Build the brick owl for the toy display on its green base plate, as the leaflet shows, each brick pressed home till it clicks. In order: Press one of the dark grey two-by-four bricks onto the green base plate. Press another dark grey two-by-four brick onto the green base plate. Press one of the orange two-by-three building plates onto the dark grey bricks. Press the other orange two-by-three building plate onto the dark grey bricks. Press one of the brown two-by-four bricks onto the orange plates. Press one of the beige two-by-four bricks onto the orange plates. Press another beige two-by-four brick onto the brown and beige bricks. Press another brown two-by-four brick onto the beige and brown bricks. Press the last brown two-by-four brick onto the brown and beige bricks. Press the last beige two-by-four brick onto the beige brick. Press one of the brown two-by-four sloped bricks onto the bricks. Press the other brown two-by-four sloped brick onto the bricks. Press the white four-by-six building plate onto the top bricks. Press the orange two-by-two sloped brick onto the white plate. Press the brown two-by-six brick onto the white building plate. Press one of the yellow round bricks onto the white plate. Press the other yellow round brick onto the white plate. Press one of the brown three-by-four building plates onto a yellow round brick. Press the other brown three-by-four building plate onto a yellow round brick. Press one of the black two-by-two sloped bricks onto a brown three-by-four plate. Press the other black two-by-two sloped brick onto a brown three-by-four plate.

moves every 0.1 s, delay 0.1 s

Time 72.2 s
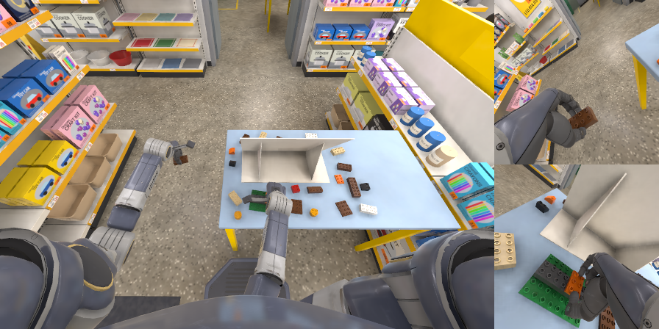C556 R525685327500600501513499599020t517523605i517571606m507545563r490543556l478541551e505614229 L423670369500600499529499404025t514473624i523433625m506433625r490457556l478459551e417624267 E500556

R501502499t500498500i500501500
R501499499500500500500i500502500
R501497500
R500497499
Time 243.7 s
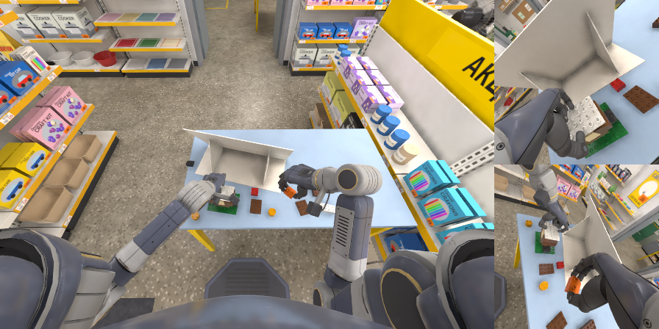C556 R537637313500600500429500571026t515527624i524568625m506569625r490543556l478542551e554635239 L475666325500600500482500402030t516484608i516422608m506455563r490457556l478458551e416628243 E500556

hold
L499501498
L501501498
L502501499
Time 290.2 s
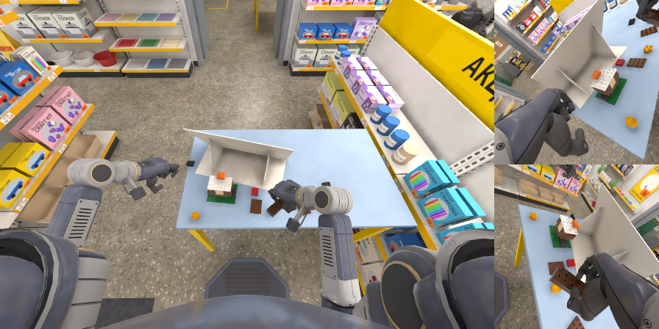C556 R524655309501600499439501579008t518531607i518562608m506545563r490542556l478542551e552631220 L431643324500600500443500418024t517480607i517426608m506456574r491459566l479461560e400615232 E500556

R445499516501524501500e513510536
R447500520500524501500
R449500524500522501500
R452500528500521500500
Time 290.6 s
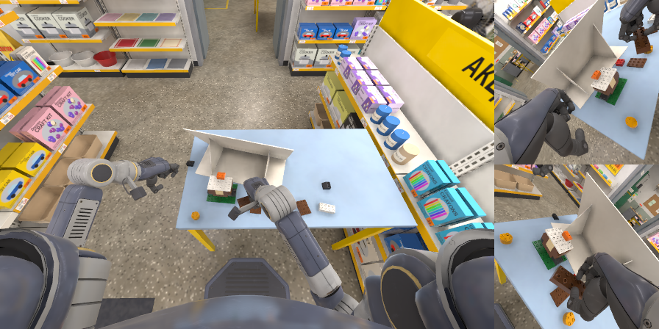C556 R499655316500600499471501596008t518531607i518562608m506545563r490542556l478542551e558635246 L431643324500600501443500418024t517480607i517426608m506456574r491459566l479461560e400615232 E500556

R455500529500520501500
R458498528501518501500
R466497522501515501500
R476497516500511501500
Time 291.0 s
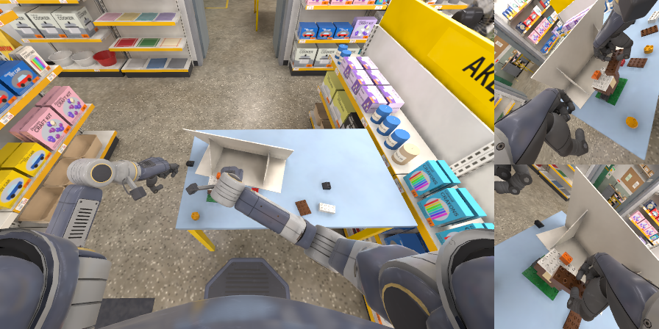C556 R482656327501600500496500600008t518531607i518562608m506545563r490542556l478542551e552629272 L431643323500600500443500418024t517480607i517426608m506456574r491459566l479461560e400615231 E500556

R488498508
R498499502500501501500t500508496i501491495m500500499r500501500
Rt500505498i501494497
Rt500504498i501495497
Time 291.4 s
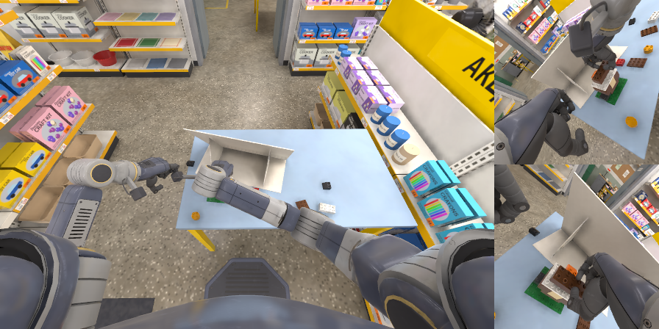C556 R475655332501600499506501600008t518531607i518562608m506545563r490543556l478542551e545625280 L431643323500600500443500418024t517480607i517426608m506456574r491459566l479461560e400615232 E500556

Rm500500501
hold
hold
L501500498
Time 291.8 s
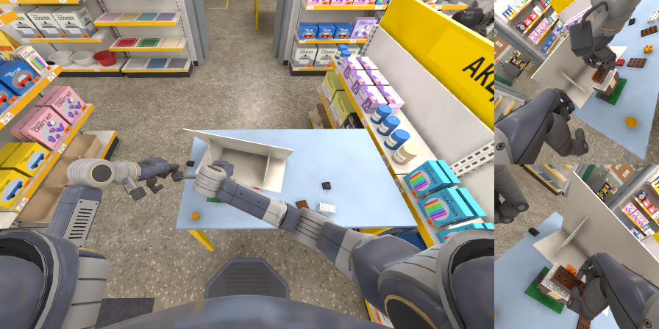C556 R475655332500600500506500600008t518531607i518562608m506545563r490543556l478542551e545625280 L431643324500600500443500418024t517480607i517426608m506456574r491459566l479461560e400615232 E500556

hold
hold
R501499498
hold
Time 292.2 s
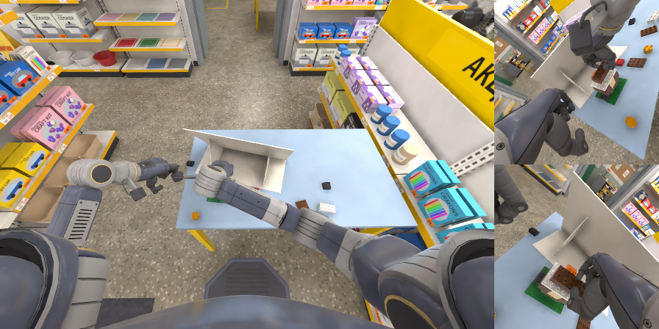C556 R475655332500600500506500600008t518531607i518562608m506545563r490543556l478542551e545625280 L431643323500600500443500418024t517480607i517426608m506456574r491459566l479461560e400615231 E500556

hold
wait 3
R498507499
R496514499501499501500
R497515499
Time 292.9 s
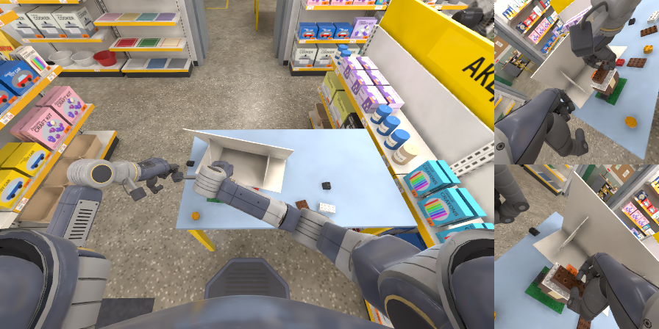C556 R474657332500600500505500600008t518531607i518562608m506545563r490543556l478542551e545626279 L431643323500600500443500418024t517480607i517426608m506456574r491459566l479461560e400615231 E500556

R500512500
R501507500
R501504499
R500502498
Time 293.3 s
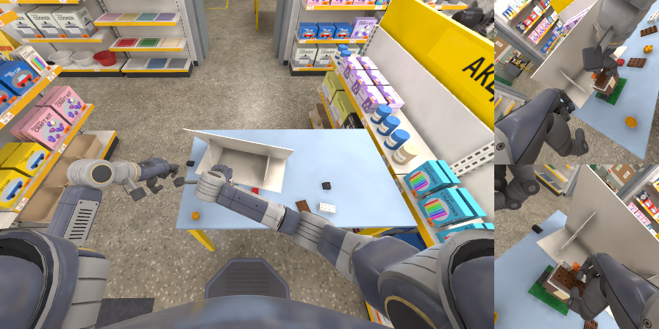C556 R473662332500600500505500600008t518531607i518562608m506545563r490543556l478542551e545626278 L431643323500600500443500418024t517480607i517426608m506456574r491459566l479461560e400615231 E500556

hold
R501500498t499505498i501493497
R503500499t499506498
R502500500t499505498m500500499
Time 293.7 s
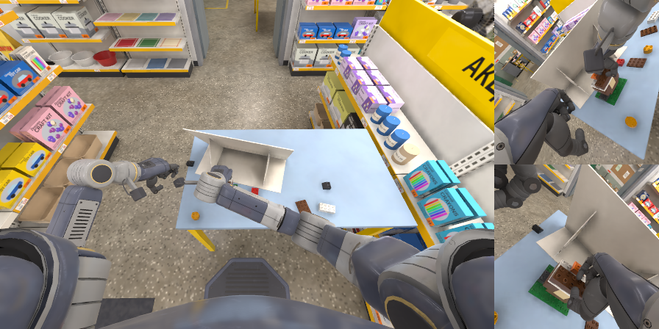C556 R473662332499600500505500600008t518531607i518562608m506545563r490543556l478542551e546626277 L431643323500600500443500418024t517480607i517426608m506456574r491459566l479461560e400615231 E500556

R501501501i501494498
R501503500i501493497 L501499499
R501505499t500507497
R502509498499500499500t500508497i502491496
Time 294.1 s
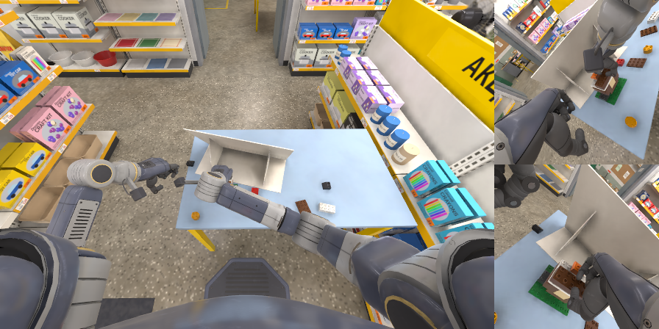C556 R473662332499600501505499600008t518531606i518562608m506545563r490543556l478542551e545626278 L431643323500600501443500418024t517480607i517426608m506456574r491459566l479461560e400615232 E500556

R503512498t500509496
R503514498i502489495
R504517498498501499500i502490496
R505519498t501509497
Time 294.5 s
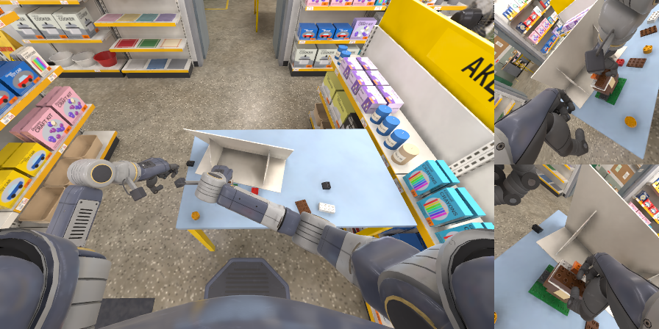C556 R473663333499600501505499600008t518531605i518563607m506545563r490543556l478542551e545627278 L431643324500600501443500418024t517480607i517426608m506456574r491459566l479461560e400616233 E500556

R505521498
R505520498
hold
hold
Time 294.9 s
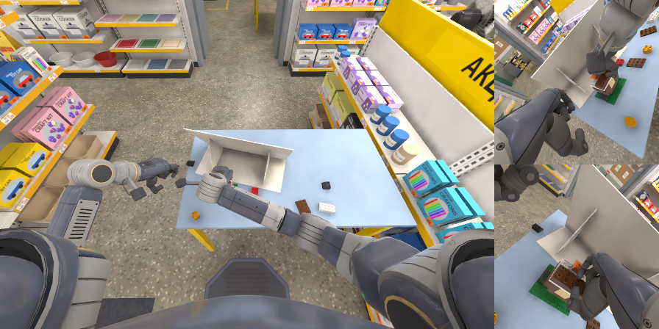C556 R473664333499600501505499600008t518531605i519563606m506545563r490543556l478542551e546627278 L431643324500600501443500418024t517480607i517426608m506456574r491459566l479461560e400616233 E500556

R504513499t500507498i501492498
R502508499498500498500t500502500i500497500
R501503499499500499500t500499500i500501500
R500498500500500500500t500498500
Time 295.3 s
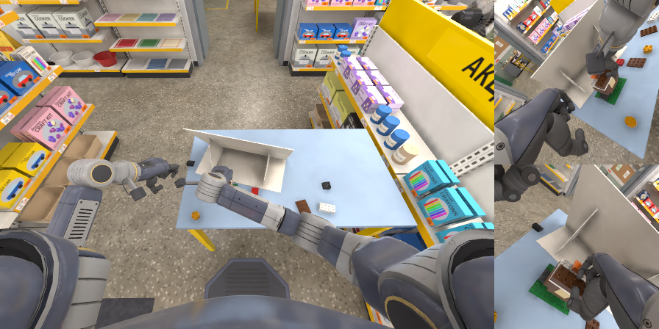C556 R474664332500600500505500600008t518531605i518563606m506545563r490543556l478542551e545627277 L431643324500600500443500418024t517480607i517426608m506456574r491459566l479461560e400615232 E500556

R500497500
R500496499
R501495498
R501495499t499499501i499501501m500499505r500498503l501498502
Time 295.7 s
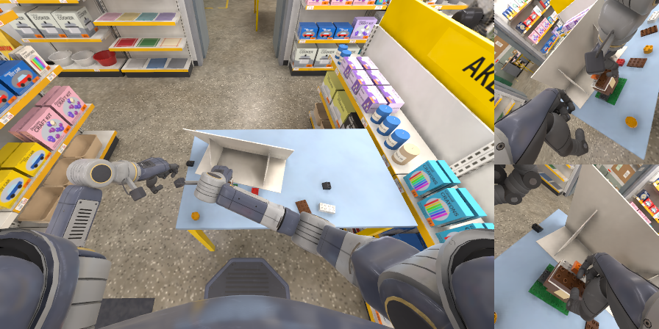C556 R474662332500600500505500600010t518529605i519564606m506545563r490543556l478542551e545626277 L431643323500600500443500418024t517480607i517426608m506456574r491459566l479461560e400615231 E500556

R501494499m500498507r500499503l501497503
R501493499i499502501m500499508r500498507l501498506
R501495499m500500506r500500504
Ri500501501m500500504r500500502l500500503
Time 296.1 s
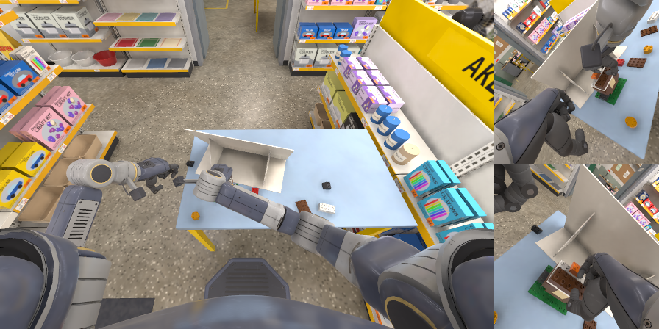C556 R474660332500600500505500600011t517528606i517566607m506543571r490541562l479539556e545626278 L431643323500600500443500418024t517480607i517426608m506456574r491459566l479461560e400615231 E500556

Rm500500503r500500502l500500502
Rt500499500l500500502
R502498499r500500502
R506492497500497500500r500500502
R514488495500491500500
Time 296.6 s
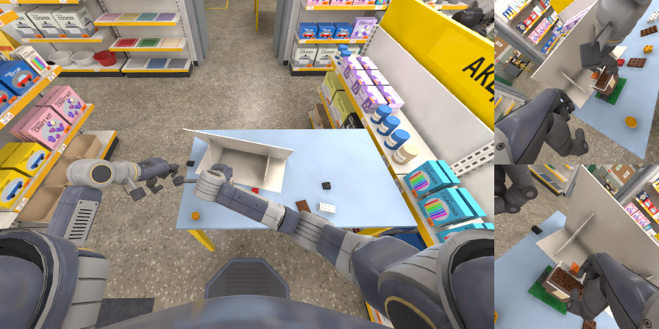C556 R474659332500600500504500600012t517527606i518566608m506543574r490541564l478539559e546626277 L431643323500600500443500418024t517480607i517426608m506456574r491459566l479461560e400615231 E500556

R529493490500482500500r500499501
R542499485500474500500r500499501
R547500482500471500500
R546500483500471500500
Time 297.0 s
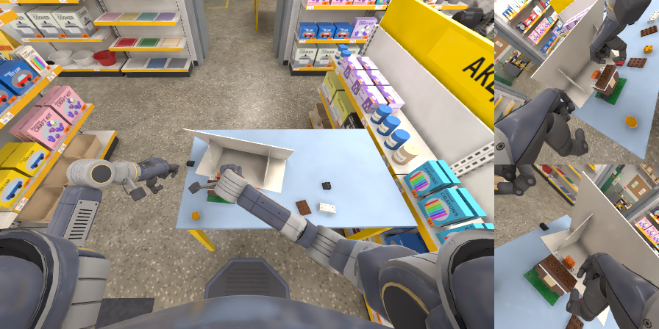C556 R488657327500600499474500596012t517527606i518566608m506543574r490540566l478539559e559634258 L431643323500600500443500418024t517480607i517426608m506456574r491459566l479461560e400615231 E500556

R544501484500472499500
R543504485500472499500
R543509486500472499500
R544518485501472499500
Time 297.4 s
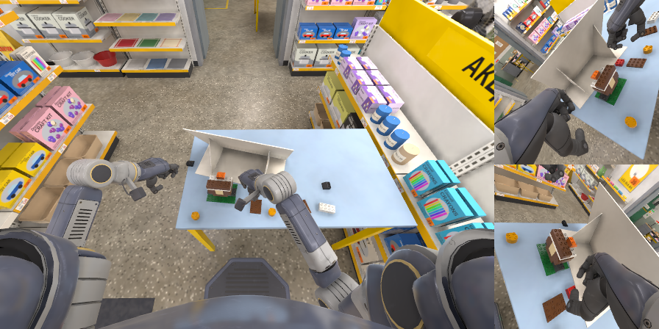C556 R507658320499600499436500577012t517527606i518566608m506543574r490540566l478539559e555635236 L431643323500600500443500418024t517480607i517426608m506456574r491459566l479461560e400615232 E500556

R542527485501473500500
R535532487500477500500
R528532490500482499500
R520527492500486499500
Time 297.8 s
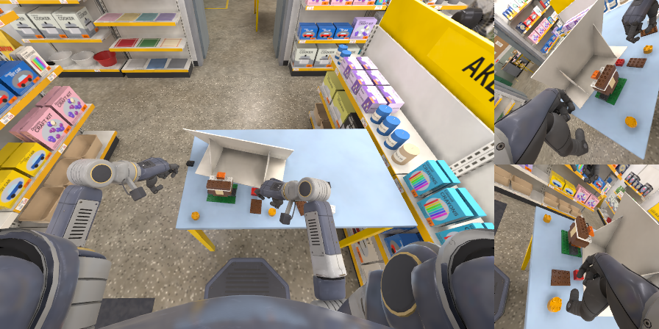C556 R523670315499600500413499549012t517527606i518566608m506543574r490540566l478539559e550634231 L431643323500600500443500418024t517480607i517426608m506456574r491459566l479461560e400615232 E500556

R513518495500491500500
R507508498
hold
hold
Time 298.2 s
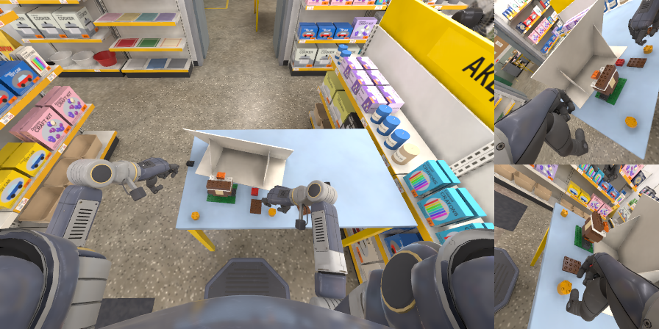C556 R528677313499600500408499539012t517527606i518566608m506543574r490540566l478539559e549634231 L431643323500600500443500418024t517480607i517426608m506456574r491459566l479461560e400615232 E500556

R500499499
hold
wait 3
R500508499500495499500
R499515499500491499500
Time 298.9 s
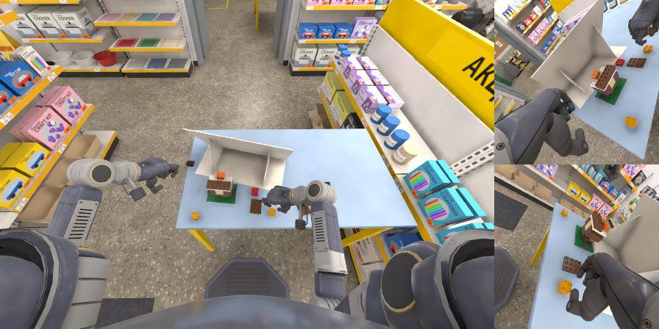C556 R528678313500600500407500536012t517527606i518566608m506543574r490540566l478539559e550634232 L431643323500600500443500418024t517480607i517426608m506456574r491459566l479461560e400615232 E500556

R499518499500492500500
R500518499501495500500
R501515499501497500500
R501510499t500504501i500496500
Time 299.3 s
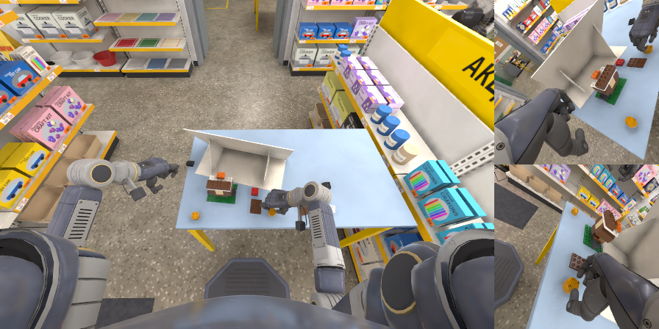C556 R528686313500600500404500528012t517527606i518566608m506543574r490540566l478539559e551634233 L431643323500600500443500418024t517480607i517426608m506456574r491459566l479461560e400615231 E500556

R501505499i500495500
Rt500504500i500495500
Rt500503500i501495500
Rt500500499i500498499
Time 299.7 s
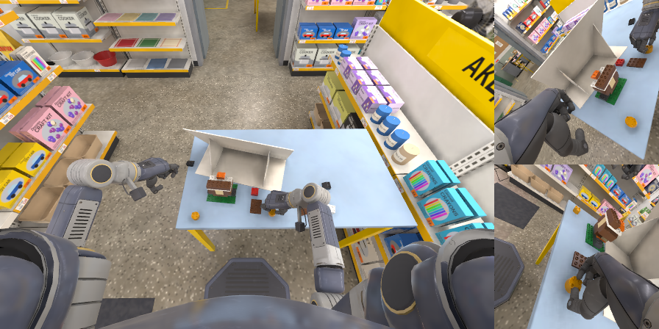C556 R528687313500600500404500528007t517530607i518563608m506543574r490540566l478539559e551634233 L431643323500600500443500418024t517480607i517426608m506456574r491459566l479461560e400615232 E500556

R500501499t501503497i501495497m500500498r500500498l501500499
Rt501507496i501492496m500500497r500500497l501500497
Rt501509496m500500497
Rt501510496i502491496m500500497r500500497
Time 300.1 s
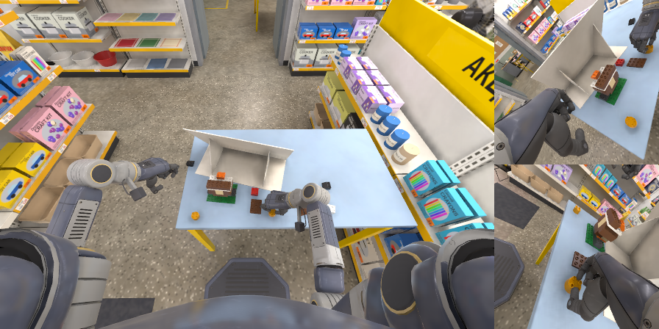C556 R528687313500600500404500528007t518530607i518562607m506543571r490540564l479539557e551634234 L431643323500600500443500418024t517480607i517426608m506456574r491459566l479461560e400615232 E500556

R501498499i502490496m500500497r500500497l501501498 L501501498500501500500t500495500i500504500
R500486499m500500497l501501498 L505508495500507500500i500505500
R498472500t500507497i501493497m500500497r500500497l500500498 L510518491500514500500i500505500
R491461504500499500500t500504498i501495498m500500497l500500498 L514527486500520500500t500498500i500504500
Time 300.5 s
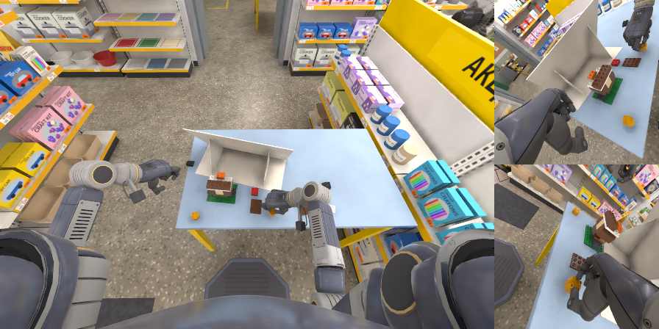C556 R527681313500600500404500528007t518530607i518562608m506543568r490540561l479540554e551634234 L433647321500600500434500425017t517475607i517431608m506456574r491459566l479461560e400616231 E500556

R482453508500498500500m500500497r500501497l500500498 L517533483500524500500i500503500e500499498
R474451511500497500500l500501498 L519537482500527500500t500498500
R469454514500496500500m500501498 L519539482500528500500t500501499i500502499
R462461517500496500500t500505497r500501499l500501499 L519537483500527500500t501498498i501504498m500500499r500500499l500500499
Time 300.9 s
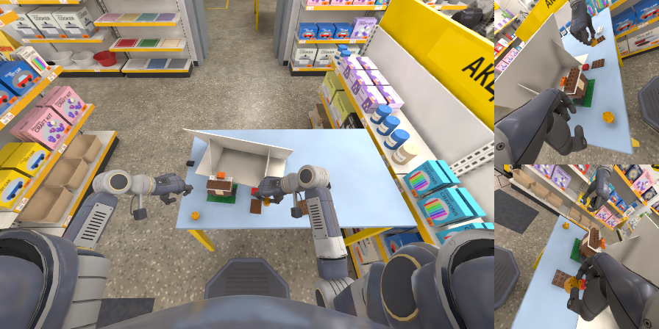C556 R516660318501600501403501523007t518530607i518562608m506544564r490541558l479541552e558635246 L441663314500600500410500456014t517474607i517434608m507456574r491459566l479461560e400616231 E500556

R456470519499496501500r500501499l500501499e517492554 L517534484500525500500t500500499i500501500m499500500r499500500l501500500
R451482521500496501500i500494497m500501499 L513527486500520500500t500497499i500502499m500500499r500500499l500500499
R449492523500495501500t500506497i501493496r499501499 L510519490500515500500t500500501i499498501m500500501r500500501l500500501
R446498524500495501500t500507497i501492496 L506510494500508500500t500500501
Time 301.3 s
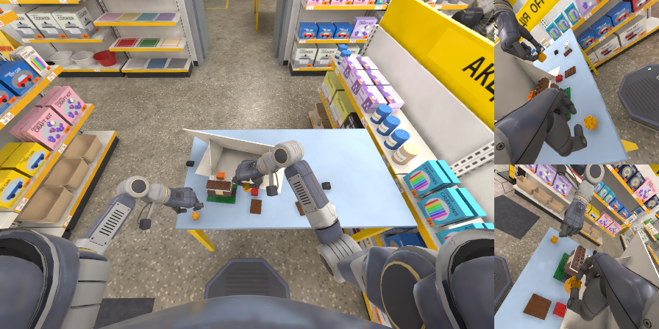C556 R498652326501600500402501517008t518531607i518562608m506545563r490542557l478541551e562632264 L446675309500600500401500484011t517472605i518436607m506456573r490459565l479461559e400617234 E500556

R447502524501495501500t501508496i502491495r500501499
R449505522501495501500t501509496i502490495r500501499 Li500499500
R453507521500496501500 L500499499
R463507517501497502500
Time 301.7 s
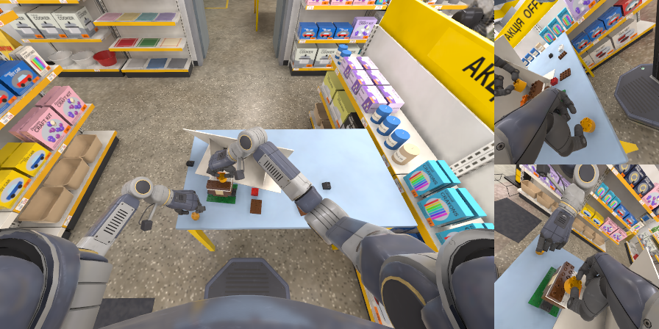C556 R472653338502600499400502509008t518531607i518562608m506545563r490543556l478542551e552620288 L447677308500600500401500488013t517473606i517433608m506456574r490459566l478461560e401617235 E500556

R475506512501498502500
R488504506
Rt500508496i502491495
R502500500t500507497i501492496
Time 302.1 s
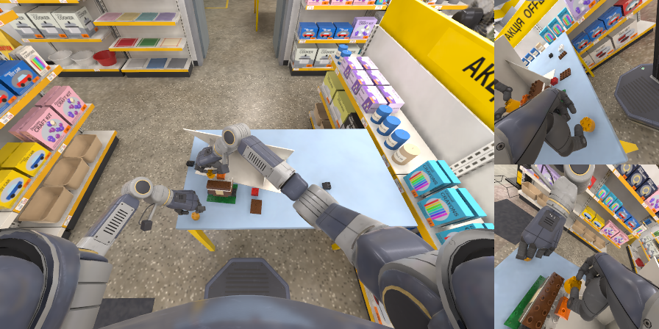C556 R465655341501600500400501507008t518530607i518562608m506545563r490543556l478542551e547617292 L447677308500600500401500488013t517473606i517433608m506456574r490459566l478461560e401617235 E500556

Rt500504498i501495497
hold
R501500499
hold
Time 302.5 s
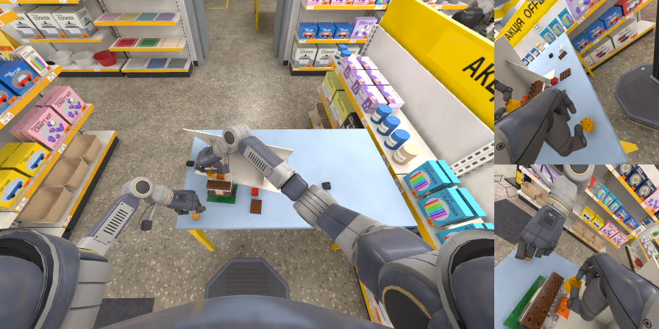C556 R465655341500600500400500507008t518530607i518562608m506545563r490543556l478542551e547617292 L447677308500600500401500488013t517473606i517433608m506456574r490459566l478461560e401617235 E500556

hold
R502503500500498500500
R502507501500497500500
R502510501
R502512500
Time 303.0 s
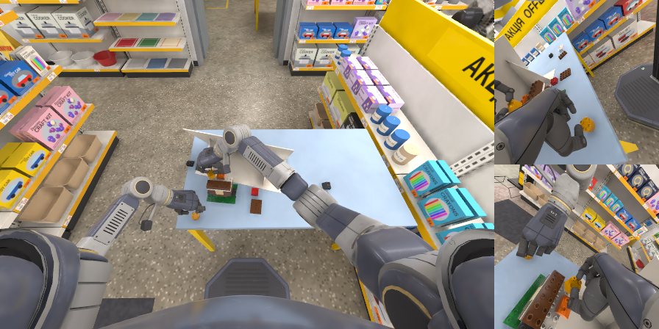C556 R465657342500600500400500505008t518530607i518562608m506545563r490543556l478542551e547617292 L447677308500600500401500488013t517473606i517433608m506456574r490459566l478461560e401617235 E500556

R502511497
R502507496
R502505497
R502503499
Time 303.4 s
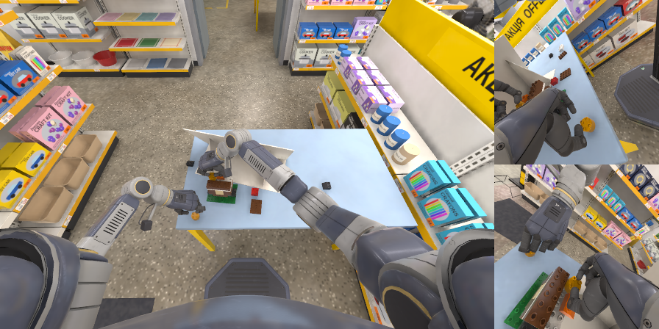C556 R465662341500600500400500504008t518530607i518562608m506545563r490543556l478542551e547618290 L447677308500600500401500488013t517473606i517433608m506456574r490459566l478461560e401617235 E500556

hold
Rt500505498i501493497
hold
R501502498t500506497i502491496
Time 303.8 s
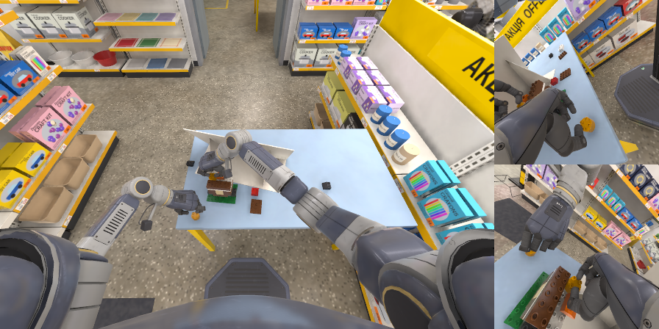C556 R465662341500600500400500504008t518531607i518562608m506545563r490543556l478542551e547618290 L447677308500600500401500488013t517473606i517433608m506456574r490459566l478461560e401617235 E500556

R501504498t500507497
R502506499t500508496i502490495
R502508498t500509496
R503510497499500499500
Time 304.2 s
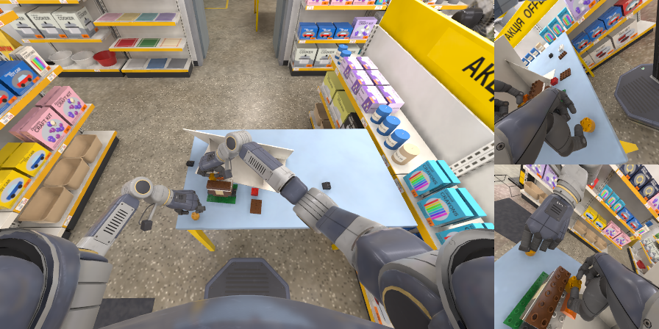C556 R465663341500600500400500504008t518531606i518562608m506545563r490543556l478542551e547618290 L447677308500600500401500488013t517473606i517433608m506456574r490459566l478461560e401617235 E500556

R503512497i502489495
R503513497
R503514497
hold
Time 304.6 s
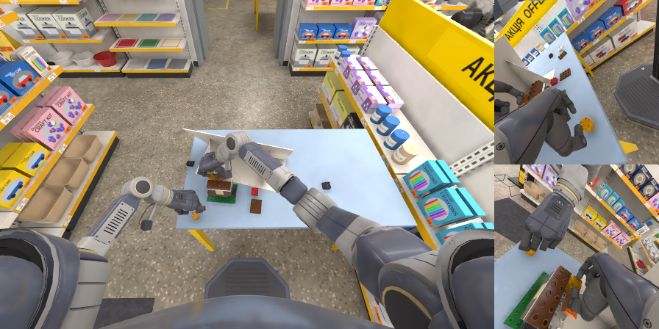C556 R465663342500600500400500505008t518531606i518563608m506545563r490543556l478542551e547618291 L447677308500600500401500488013t517473606i517433608m506456574r490459566l478461560e400617236 E500556

hold
R504516497
R504517496498499499500
hold
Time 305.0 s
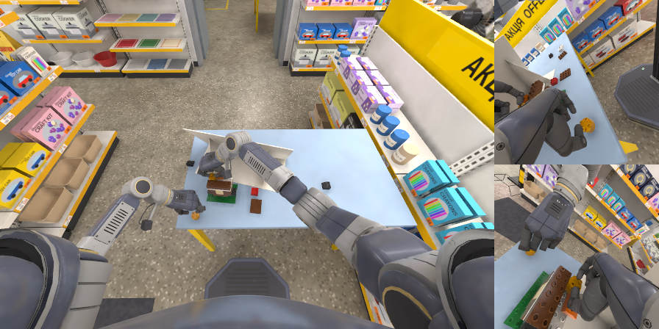C556 R465663342500600500400500505008t518531605i518563608m506545563r490543556l478542551e546618292 L447677309500600500401500488013t517473606i517433608m506456574r490459566l478461560e400617236 E500556

R504517496
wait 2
R503513497t500504499i501494498
R503509498499499500500t501500500i500499500
R501504499500499501500t500498500i500501500
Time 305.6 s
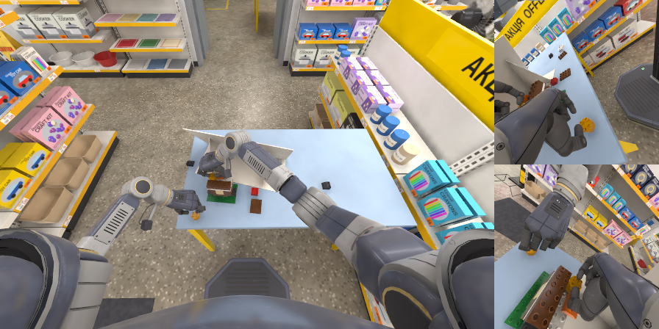C556 R465663342501600500400501504008t518531605i518563608m506545563r490543556l478542551e546618292 L447677308500600500401500488013t517473606i517433608m506456574r490459566l478461560e400617236 E500556

R500501499t500497500i500503500
R499499499
R501498499
R505495499t499498500
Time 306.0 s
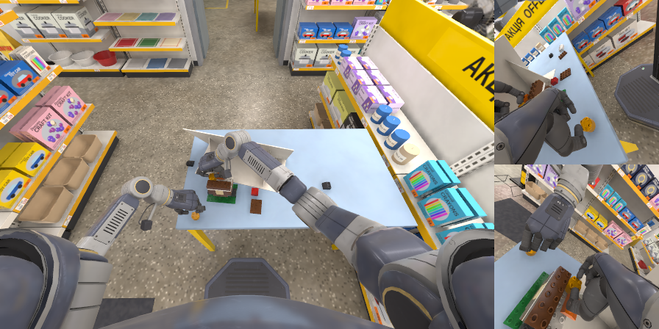C556 R465663341501600500400501504012t518529605i518566608m506545563r490543556l478542551e547618290 L447677308500600500401500488013t517473606i517433608m506456574r490459566l478461560e401617235 E500556

R507492498t499503501i500496500m500498511r500497510l501497509
R505493498i500495500
Ri500495500
Rt500503500i500495500
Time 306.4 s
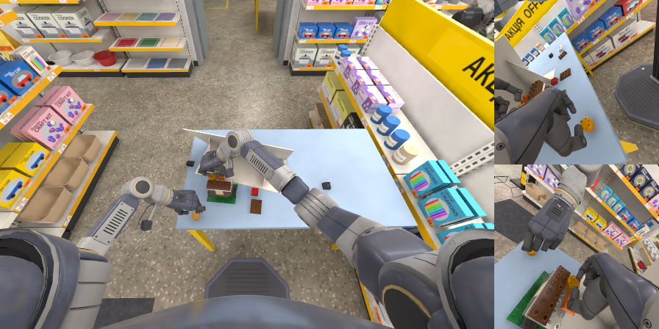C556 R467661341500600500400500504006t517531606i518562608m506543573r490540565l479538559e548618290 L447677308500600500401500488013t517473606i517433608m506456574r490459566l478461560e401617235 E500556

R501501499i500495500
R501501499t500502500i500495500
Rt500503500i500495500
Rt500503500i500495500
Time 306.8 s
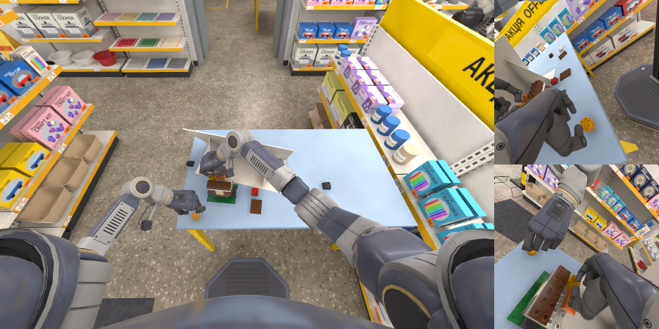C556 R467661341500600500400500504001t517534606i518556608m506543574r490540566l479539560e548619290 L447677308500600500401500488013t517473606i517433608m506456574r490459566l478461560e401617235 E500556

Rt500503500i500495499
Rt500503500i500496499
Rt500503500
R501499499t500503500
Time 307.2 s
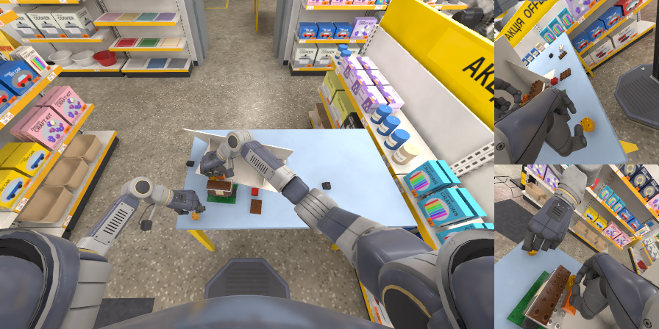C556 R467661341500600500400500504000t517537606i519552608m506543574r490540566l479539560e548619290 L447677308500600500401500488013t517473606i517433608m506456574r490459566l478461560e401617235 E500556

R501499499501501500500t500504500i500499500
R501501499t500504500
R501504499t500500499
R501506498t501502498i501497498m500501499r500501499l500501499
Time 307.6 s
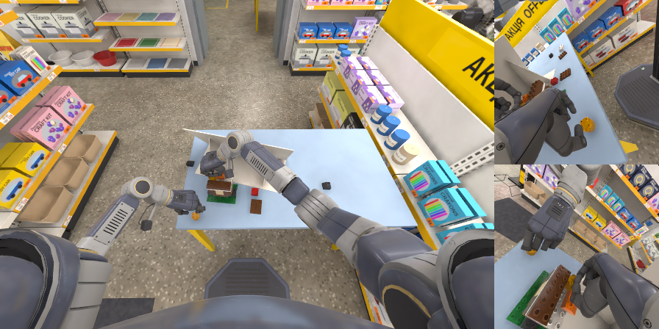C556 R467662341500600501400500505000t517540607i519552608m506543574r490540566l479539560e548619290 L447677308500600500401500488013t517473606i517433608m506456574r490459566l478461560e401617235 E500556

R501506498499500500500m500500498r500500497l500500498
R502507497t501506498i501494498m500500497l500500497
R502508497t501509496i501492496m500500497r500500497l501500497
R502509497i501492496m500500497r500500497
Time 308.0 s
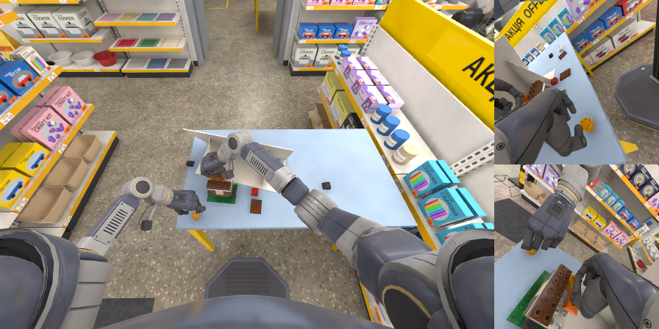C556 R467663341500600500400500505000t517540605i520550606m506543571r490540563l479539557e548619290 L447677308500600500401500488013t517473606i517433608m506456574r490459566l478461560e401617235 E500556

R503510497m500500497r500500497l501501497
Rm500500497r500500497
R503510497499499498500m500500497l500500498
Rm500500497r500501497l500500498
